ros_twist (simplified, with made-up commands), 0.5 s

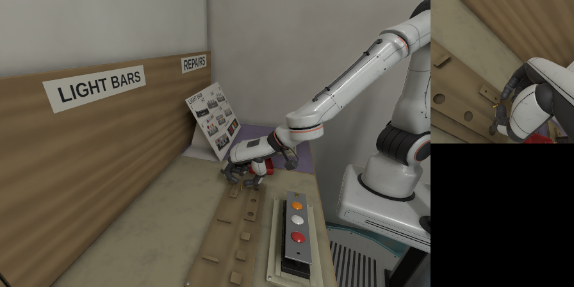R 483 337 30, 13 -10 -99, 96 27 10, 3, tips 24 49 154, 25 85 157, 9 62 105, -14 57 94, -30 56 85. Base. Camera 239 851 471, 50 -74 -45, -83 -56 0

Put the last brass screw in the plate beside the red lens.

twist: {linear: {x: -0.001, y: -0.001, z: -0.010}, angular: {x: 0.00, y: 0.00, z: 0.00}}
gripper: {position: 0.002}
thumb: {thumb_x: 0.000, thumb_y: 0.003, thumb_z: 0.000}
index: {index_x: 0.000, index_y: -0.003, index_z: 0.000}
middle: {middle_x: 0.000, middle_y: 0.000, middle_z: 0.000}
ring: {ring_x: 0.000, ring_y: 0.000, ring_z: 0.000}
little: {little_x: 0.000, little_y: 0.000, little_z: 0.000}
cmd_vel: {linear: {x: 0.000, y: 0.000}, angular: {z: 0.000}}
